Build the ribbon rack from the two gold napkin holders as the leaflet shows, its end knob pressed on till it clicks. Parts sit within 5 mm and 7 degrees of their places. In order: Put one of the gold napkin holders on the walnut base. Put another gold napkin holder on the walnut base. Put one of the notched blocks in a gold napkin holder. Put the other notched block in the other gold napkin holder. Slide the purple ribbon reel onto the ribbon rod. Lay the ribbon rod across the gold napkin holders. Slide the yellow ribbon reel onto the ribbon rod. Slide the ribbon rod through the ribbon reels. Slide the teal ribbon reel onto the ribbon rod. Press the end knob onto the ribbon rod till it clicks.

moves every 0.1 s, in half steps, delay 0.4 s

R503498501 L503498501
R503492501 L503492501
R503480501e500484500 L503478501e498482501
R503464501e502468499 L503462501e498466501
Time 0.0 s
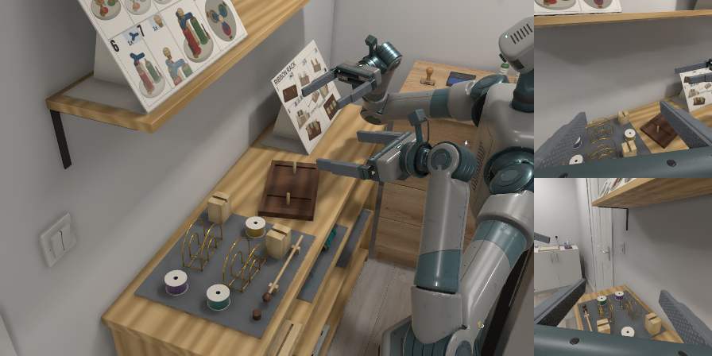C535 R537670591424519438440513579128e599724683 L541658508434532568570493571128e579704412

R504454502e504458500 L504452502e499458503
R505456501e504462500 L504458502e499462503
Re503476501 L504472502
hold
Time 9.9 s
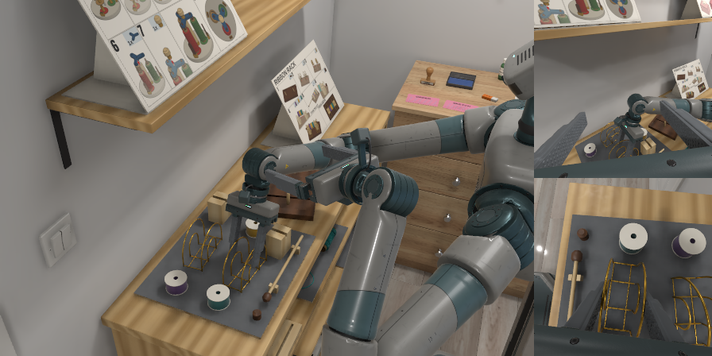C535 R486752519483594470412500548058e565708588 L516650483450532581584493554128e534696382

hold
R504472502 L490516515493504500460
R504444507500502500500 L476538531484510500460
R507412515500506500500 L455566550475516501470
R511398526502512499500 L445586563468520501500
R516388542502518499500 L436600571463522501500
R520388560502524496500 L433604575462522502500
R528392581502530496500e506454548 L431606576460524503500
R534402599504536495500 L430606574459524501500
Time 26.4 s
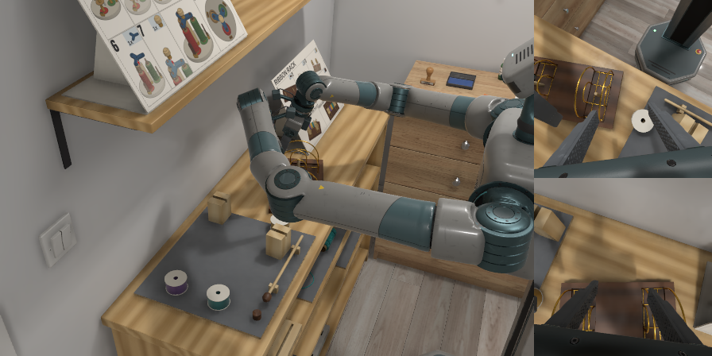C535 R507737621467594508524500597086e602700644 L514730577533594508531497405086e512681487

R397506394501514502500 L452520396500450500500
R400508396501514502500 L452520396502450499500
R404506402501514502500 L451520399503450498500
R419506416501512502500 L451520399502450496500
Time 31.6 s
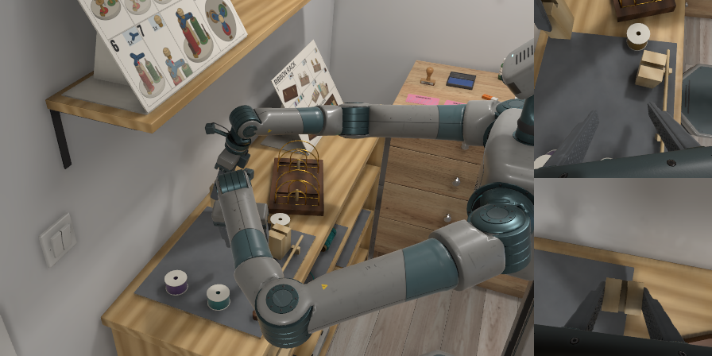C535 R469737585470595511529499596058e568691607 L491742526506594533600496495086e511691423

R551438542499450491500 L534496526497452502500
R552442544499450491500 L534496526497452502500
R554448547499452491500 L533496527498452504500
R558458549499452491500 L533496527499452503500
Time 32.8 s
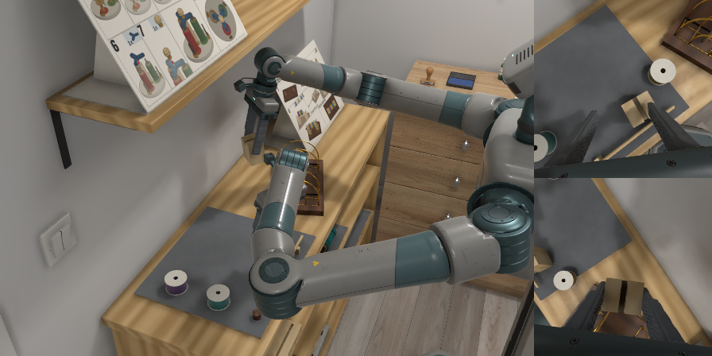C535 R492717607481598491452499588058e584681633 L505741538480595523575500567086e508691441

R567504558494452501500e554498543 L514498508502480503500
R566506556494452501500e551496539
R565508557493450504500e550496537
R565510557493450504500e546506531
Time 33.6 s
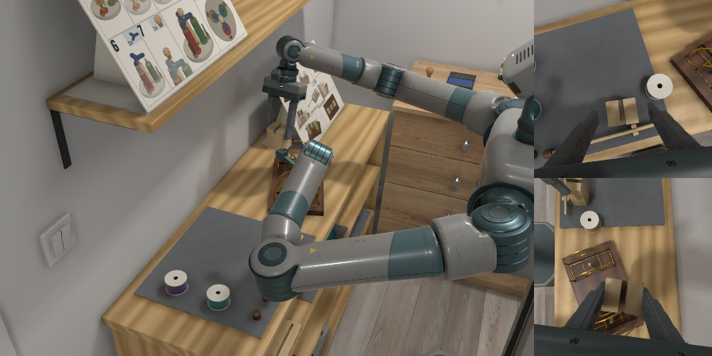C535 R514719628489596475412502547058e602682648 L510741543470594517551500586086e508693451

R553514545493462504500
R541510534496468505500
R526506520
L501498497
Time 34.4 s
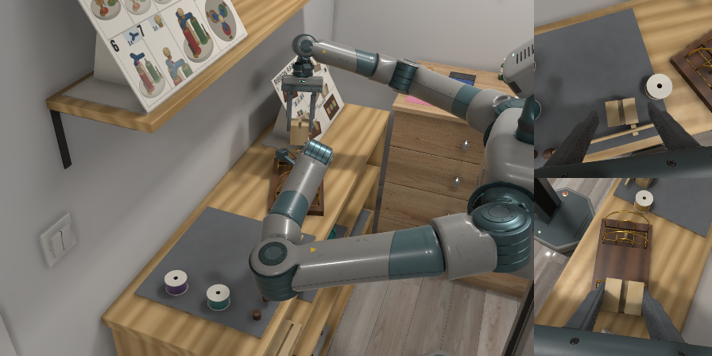C535 R529724642496594466400499509058e614682655 L510741543470594517551500586086e508693451

hold
hold
R500496493 L501498495
hold
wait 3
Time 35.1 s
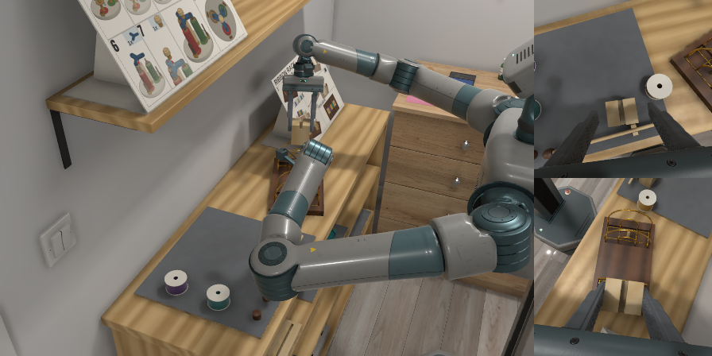C535 R529724642497594466400499508058e614682655 L510741543470594517551500586086e508693451

L496516498
L495534499501500497500
L490552499
L490556499e507526496
L491552501
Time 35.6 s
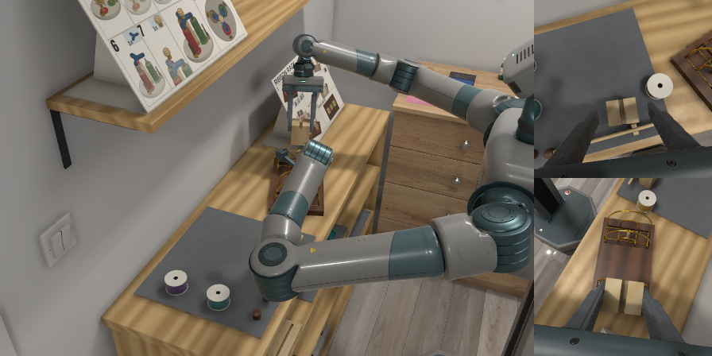C535 R529724641497594466400499508058e614682655 L510741543470594517551500586086e508693450

L494542501
R501496497 L496526500
L499512498
L501504497
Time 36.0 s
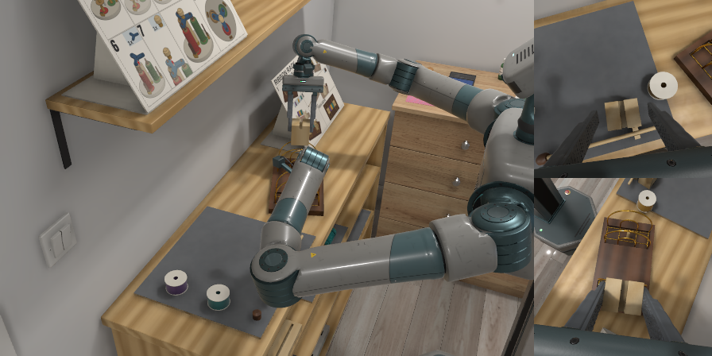C535 R529724641497594466400499508058e614682655 L509750543471594517551500586086e509697449

L501500497500500500460
L502498499500500500460
L502498499500500500460
L502498499500500500460
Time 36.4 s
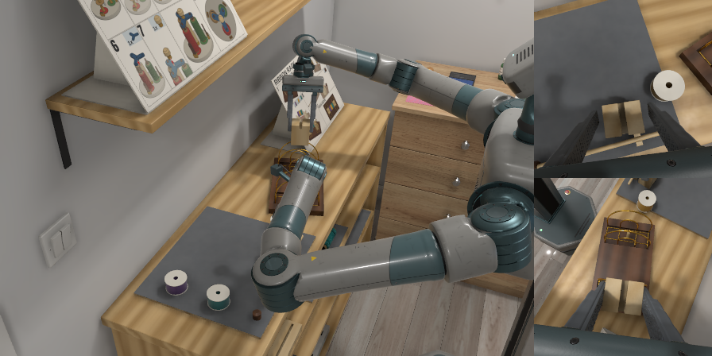C535 R529724641497594466400499508058e613682655 L508753543471594518551500586086e509699449

L501498497501500502490
L501498497501500502490
L501498497500500500490
hold
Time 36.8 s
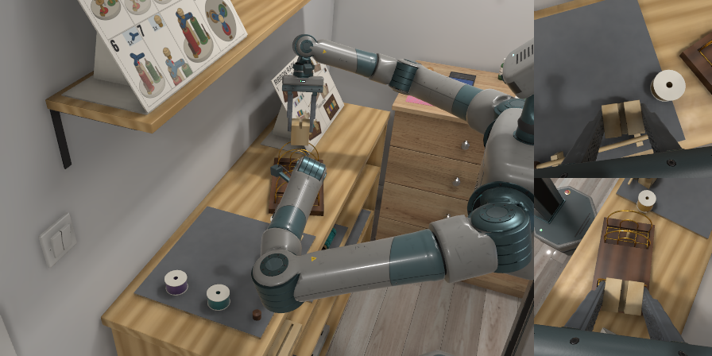C535 R529724641497594466400499508058e613682655 L508754543471594517551500586058e509699449

hold
hold
hold
hold
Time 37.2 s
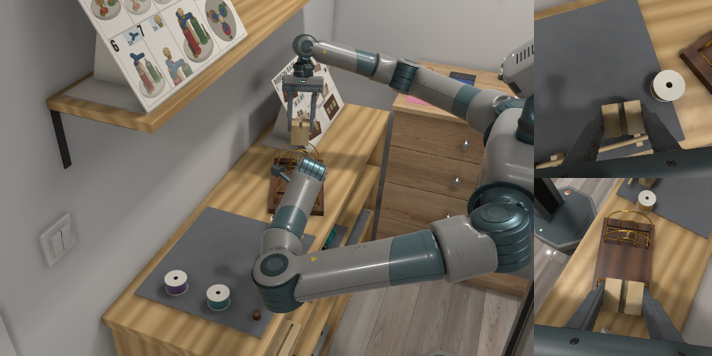C535 R529724641497594466400499508058e613682655 L508754543471594517551500586058e509699449

R500512500498498501500 L501474497
R499528503 L501452497
R499546503497500499500 L502432499
R500556500 L503432498
R502562499 L503450498
R502566496
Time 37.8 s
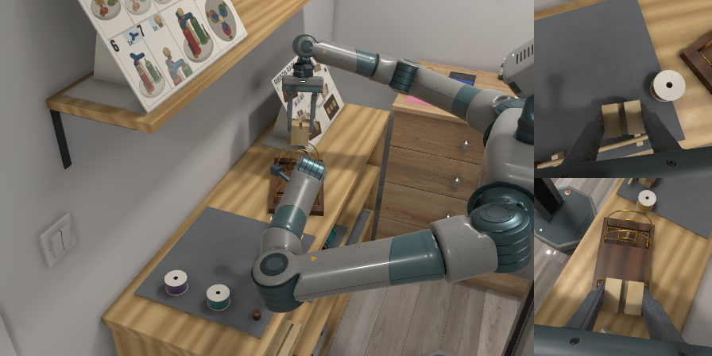C535 R529727642497594465400499507058e613683655 L508750543471594517551500586058e509698449

R502558496
R502550496
R501544497
R502542499
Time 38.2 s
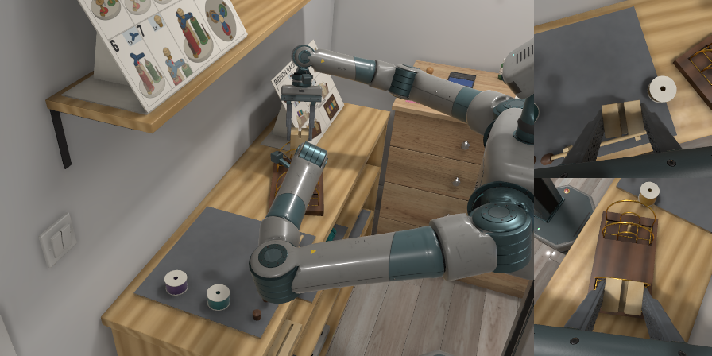C535 R529736642497594465400500508058e614688654 L508743543471594517551500586058e508693450

R502546496
R501544497
R501532497
hold
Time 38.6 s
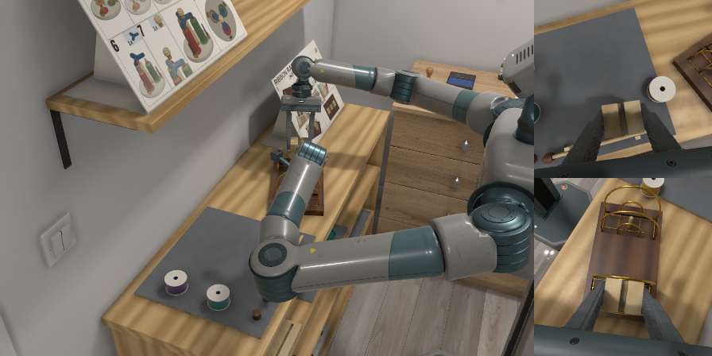C535 R529745642497594465400500508058e615692654 L508742543471594517551500586058e508693450

hold
R502498496
hold
hold
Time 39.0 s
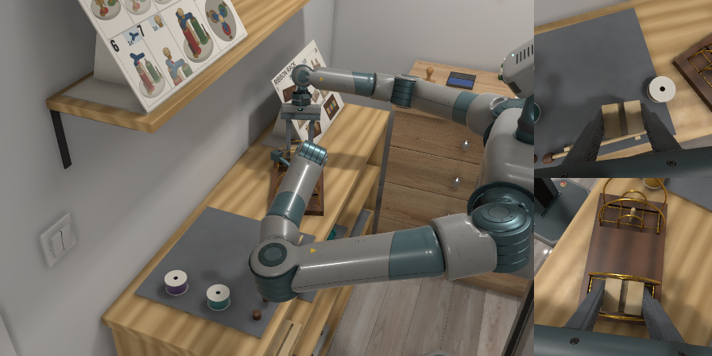C535 R529751642497594465400500508058e615694653 L508742543471594517551500586058e508693450

R502498496500500500518 L505480509500508500500
R502496496 L509462523500518500500
R503482501 L515436540499530498500
R502464503 L518420552496540498500
R502442508 L520410560496546498500
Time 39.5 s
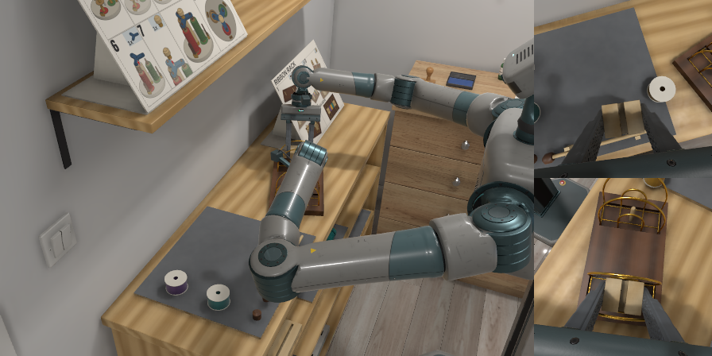C535 R529751642497594465400500508074e615694653 L508742543471594517552500586058e508693450

R502428511 L522406564496548498500
R503428510 L526410566498550497500
R502436508 L526418571498550497500
R502458503 L529442583499550498500
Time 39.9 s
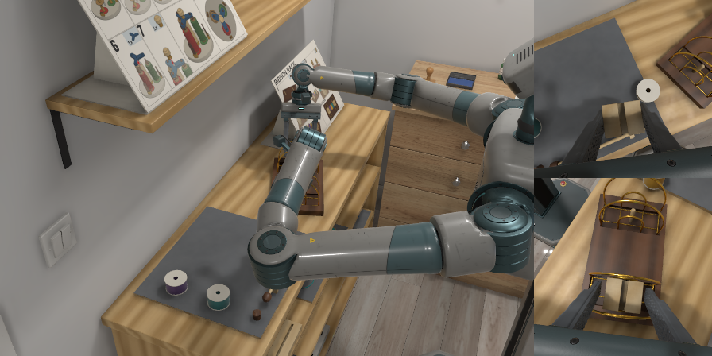C535 R529747643497594465400499508076e615693654 L510731551476595521567501574058e507685457

L530466596500550500500
L533490606502550499500
L534500608503550501500
R502496496 L534508608504550500500
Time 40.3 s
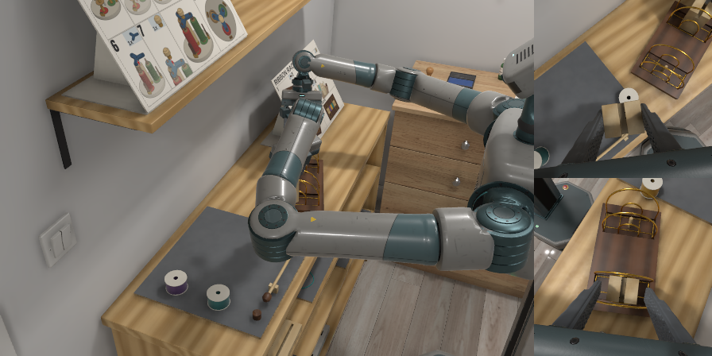C535 R529737645497594465400499508076e614688654 L514718563484596525585500553058e507677466

L533514606505550501500
L534520603505550501500
L532526600507546503500
L527524584507540503500
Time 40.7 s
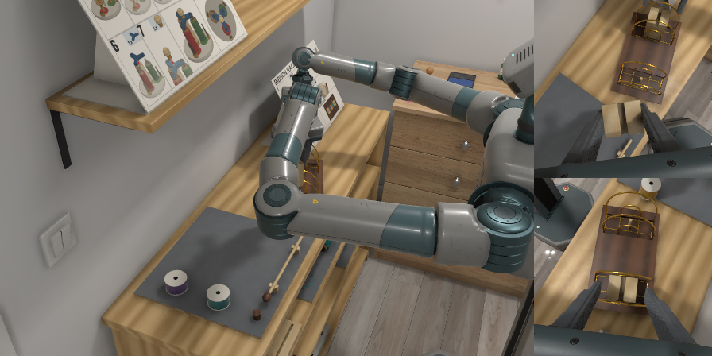C535 R529736645497594465400500508076e614687654 L520718583493596528597500523058e510676481

L522522564505530501500
L514514538505520501500
hold
hold
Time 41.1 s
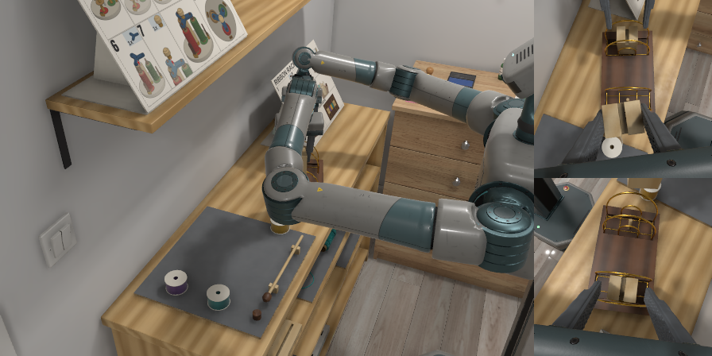C535 R529736645497594465400500508076e614687654 L524722597500595531600500501058e515678494

hold
hold
hold
L502512496499500498500
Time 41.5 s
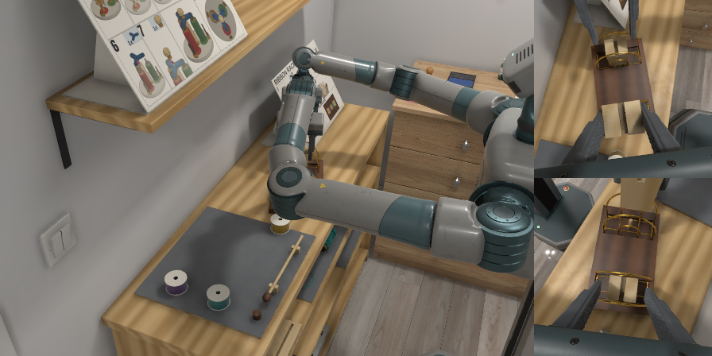C535 R529736645497594465400500508076e614687654 L525724602502594533600501492058e517679497

L504526495497500499500
L504540495
L502544496
L501552497
L501558497
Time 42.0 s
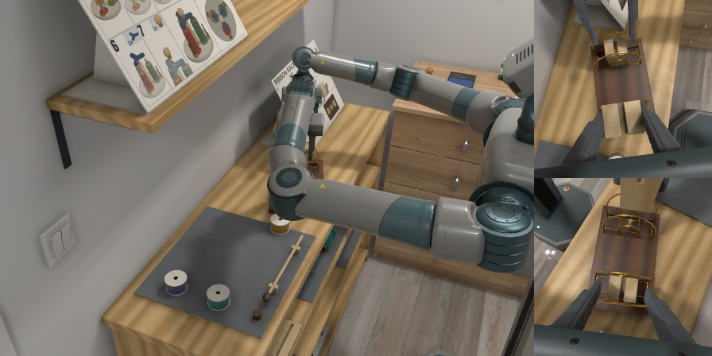C535 R529736645497594465400500508076e614687654 L526726602503595532600500492058e517680497

L502558496
L502552496
L502542496
L501536497
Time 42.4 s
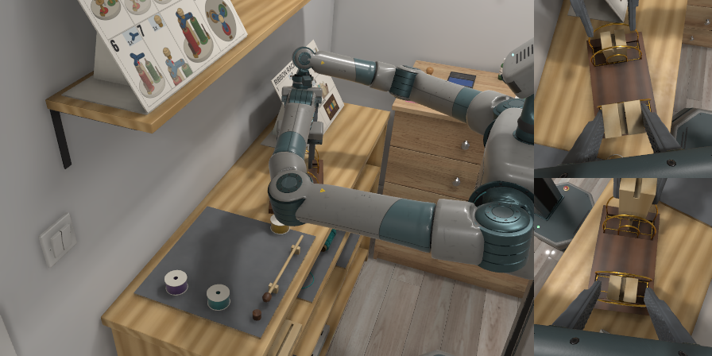C535 R529736645497594465400500508076e614687654 L526735602502595532600500492058e517685497

L501536497
L501538497
L501542497
L502538496
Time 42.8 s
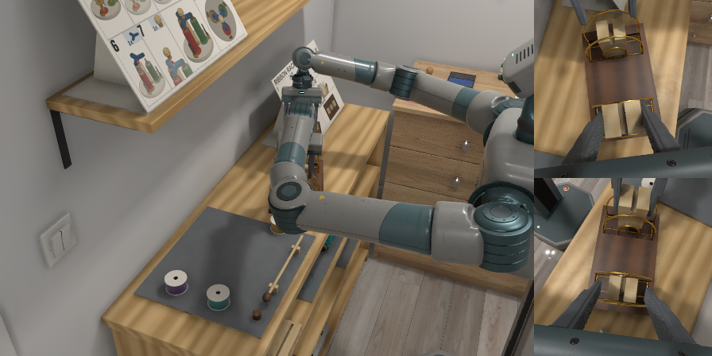C535 R529736645497594465400500508076e614687654 L526742602502595532600500492058e518689496

L502528496
L502514496
hold
hold
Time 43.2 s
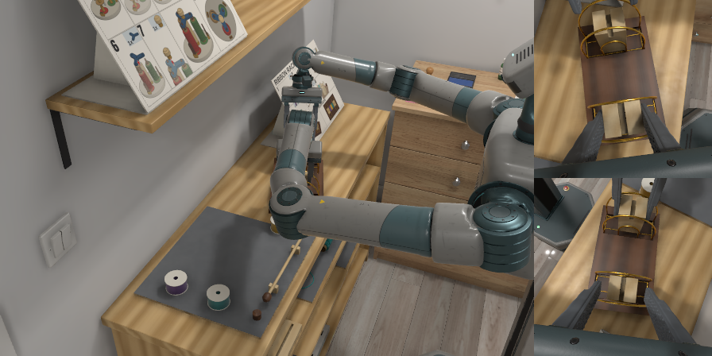C535 R529736645497594465400500508076e614687654 L526749602502595532600500492058e518693496

hold
R486494473497502502508 L501498497500500500518
R469492449493506504500 L502494496
R447488413490510506500 L501476495
R434486390488514507500 L500452488
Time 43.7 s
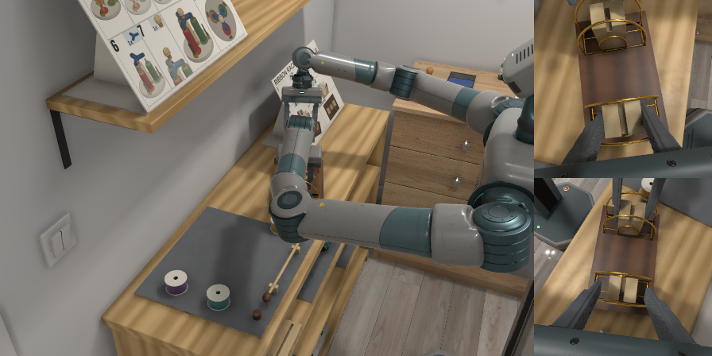C535 R529736645497594465400500508076e614687654 L526751602502595532600500492058e518694495

R424484373486516511500 L496426474503500498500
R420484366486518511500 L493416457505502497510
R419482365483518510500 L487432431511506496500
R419482365483518510500 L481456406517510494500
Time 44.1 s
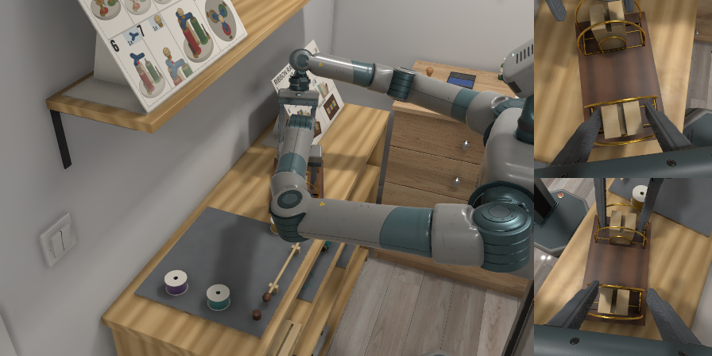C535 R521734632492592460401497513084e611689652 L526747601502595532600501492076e518693495

R419484365483516510500 L474482383523514491500
R418488363483516510500 L471496370526516489500
R419490365483516510500 L470502364526518489500
R417492366480518510500 L470506361526518489500
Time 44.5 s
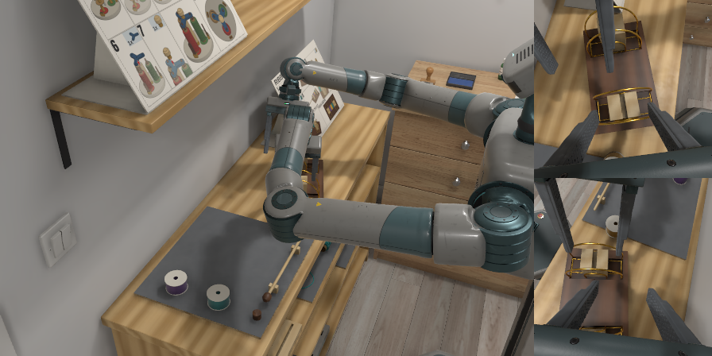C535 R509732613484588455403494523084e603692647 L524737593504593537599499490086e513690484

R418492367480518510500 L470504361529518490500
R418492367480516510500 L469504360529516490500
R418494367480516510500 L469504360530516491500
R420494366480516510500 L469504360530516491500
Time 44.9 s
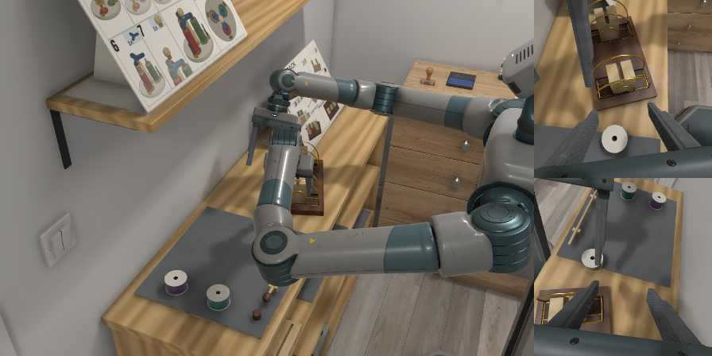C535 R494731589474581448406492533084e594696639 L519737569514585550598496479086e509697456

R419498369480516510500 L470504361530516491500
R419500369480516510500 L470504361531514493500
R420510371480516510500 L471502366529514494500
R421522372480514510500 L471502370529512494500
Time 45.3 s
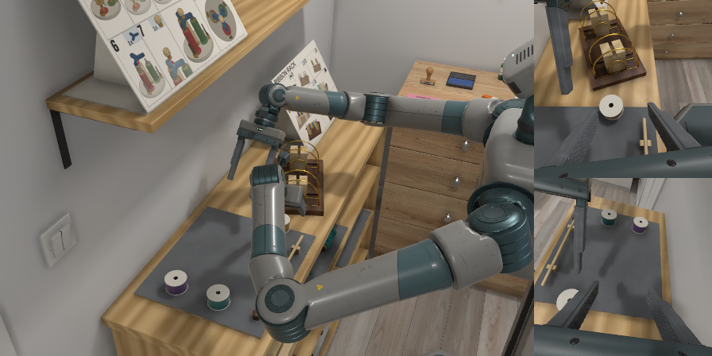C535 R482730570467575442409492541084e585700629 L514738550522576561596496471086e513705427

R425536375480514510500 L476500391525512495500
R425544379479514508500 L482500413520508495500
R427552383479514508500 L491498447512506497500
R427556385479514508500 L496498474
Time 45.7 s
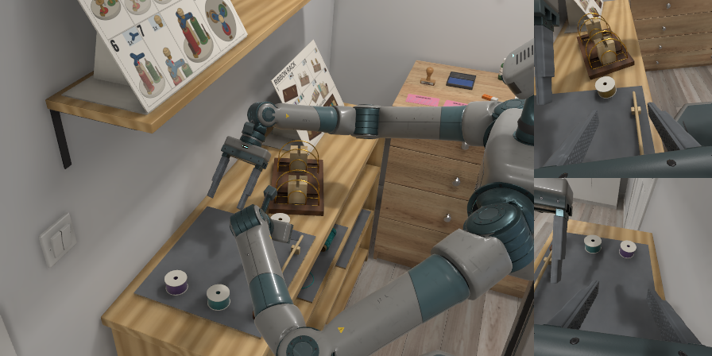C535 R469732549459567438413493549084e577704616 L509739528530564571593498463086e524708403

R429556386479514508500
R432554391479514508500
R442546407484514508500 L503498501
R456536426487512505500
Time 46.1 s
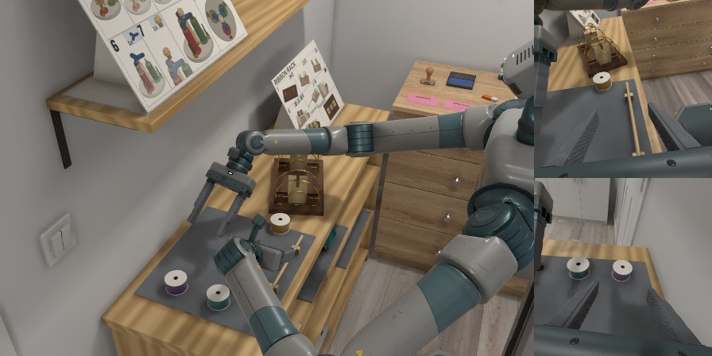C535 R455741527452556433418497557084e570711600 L507739516534557575591500459086e529709394

R473522455
R488510479495504503500
hold
hold
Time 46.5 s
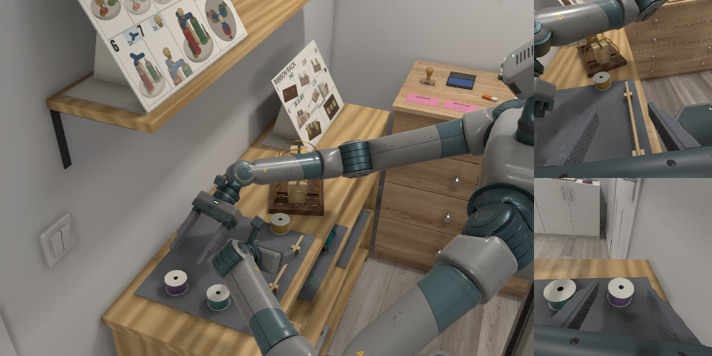C535 R447748513446549431421500562084e566714582 L506739516534557575591500459086e529709394

hold
hold
hold
R505496501
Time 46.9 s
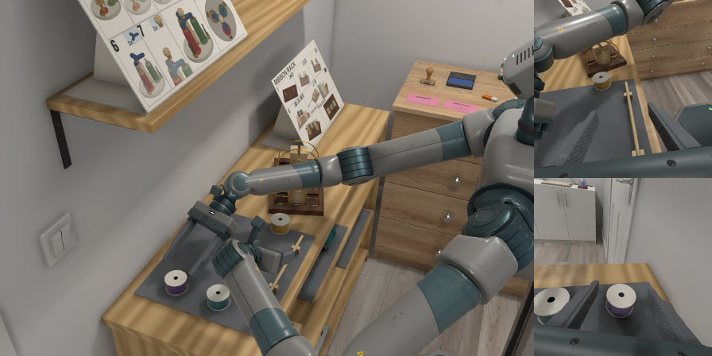C535 R445749510445547431422500563084e565715577 L506739516534557575591500459086e529709394

R507496503 L504498502
R508496505 L505498504
hold
hold
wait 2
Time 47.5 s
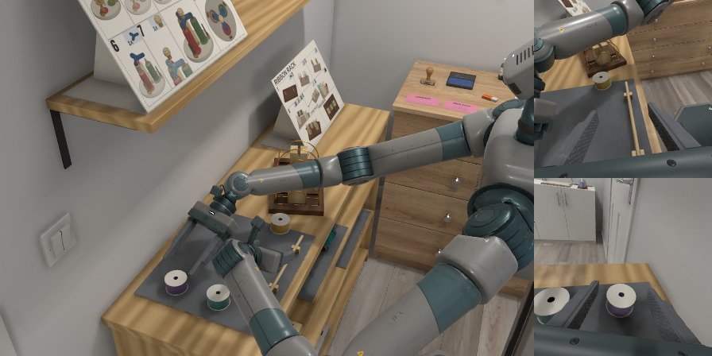C535 R445749511444547431422500563084e565715578 L507739516534557575591500459086e529709394

R500512496
R496530489
R490546483
R488550479
R488546484503502501500
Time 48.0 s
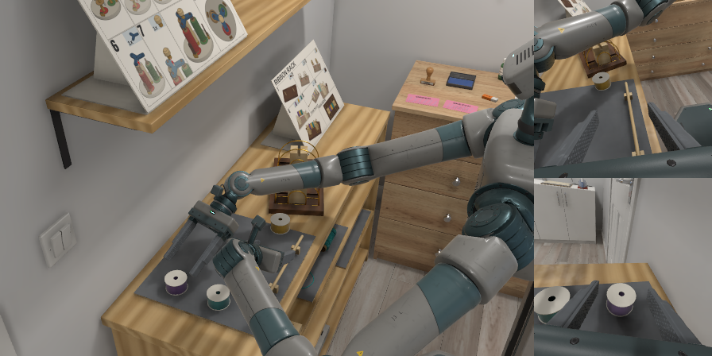C535 R445750511444547431422500563084e565715578 L507739516534557575591500459086e529709394

R493538485
R498524492
R502510496
R504500500500500500500
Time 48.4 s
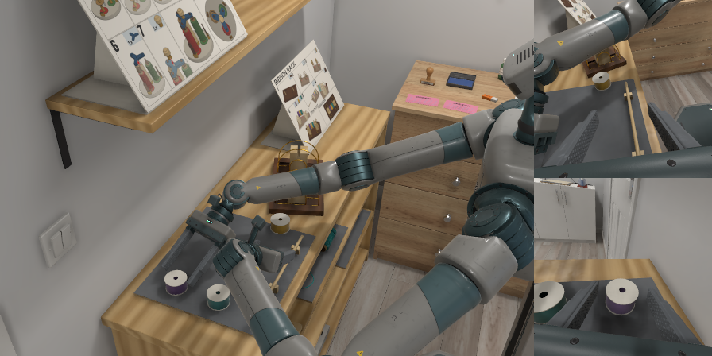C535 R442757508445547431422500563084e564714569 L507739516534557575591500459086e529709394

R507496500500500500460
R507496500500500500460
R507496500500500500460
R507496500500500500490
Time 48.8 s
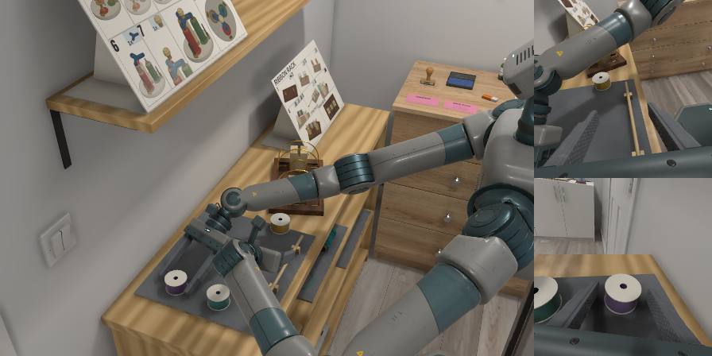C535 R441761507444547432422500563083e562712564 L507739516534557575591500459086e529709394

R507496500500500500490
R507496500500500500490
hold
hold
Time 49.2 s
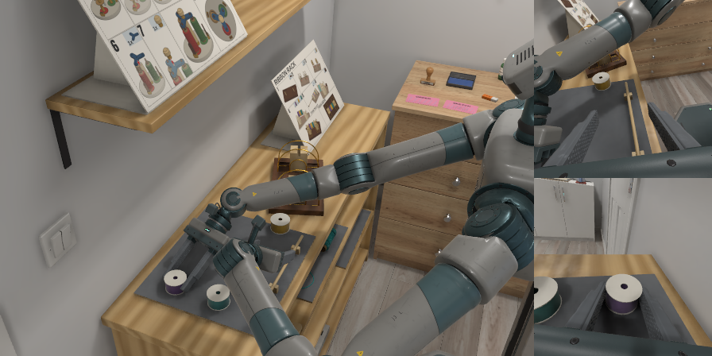C535 R441761506444547432422500563057e562712564 L507739516534557575591500459086e529709394

hold
hold
hold
hold
R508496502
R510496501
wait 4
R508470505 L496506481500500500464
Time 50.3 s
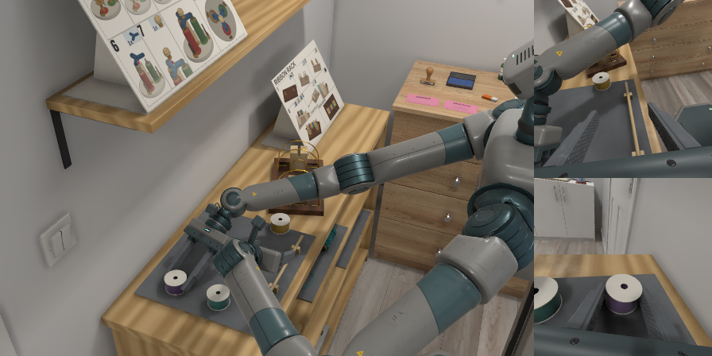C535 R442761506444547432422500563057e563713565 L507739516534557575591500459086e529709394

R510444508503500501500 L490516460
R517414520510500501500 L480530432
R531400533516500500500 L477538416
R545400552523500500500e511476612 L475544403498500501500
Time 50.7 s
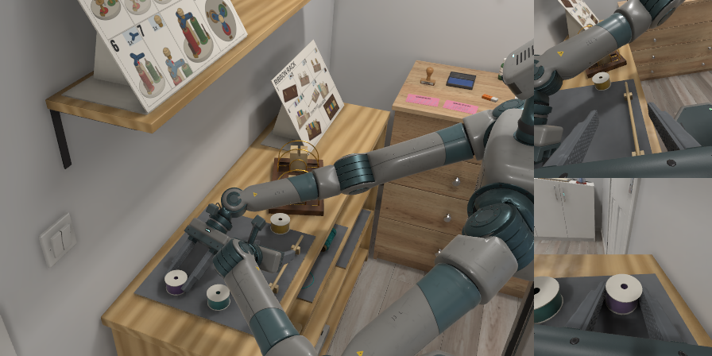C535 R442761506444547432422500563057e563713565 L507739516534557575591500459080e529709394

R557406568531500500500e514464617 L475542403
R567410584537500499500e515450615 L477536416499502503500
R572408592541500499500 L483530433
R574406596543500498500 L491518459
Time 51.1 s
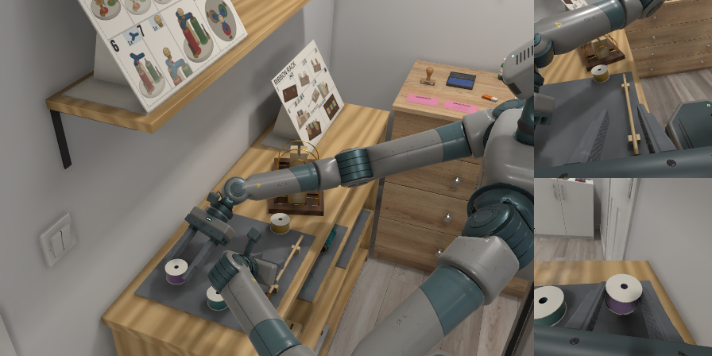C535 R445747511444552436423495564057e564712581 L503745504534557575591500459050e534709387

R573406598545502497500
R575408602546502498500
R577414605547500497500
R584430613546500496500
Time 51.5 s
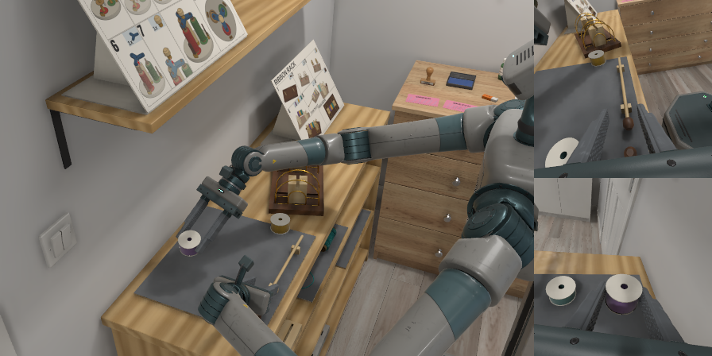C535 R454734523443563447423483562057e567703600 L500750492534557575591500459050e538708382

R588450620547498493500 L503498501
R594472626546498491500
R596486629545498489500
R599494630544498488500
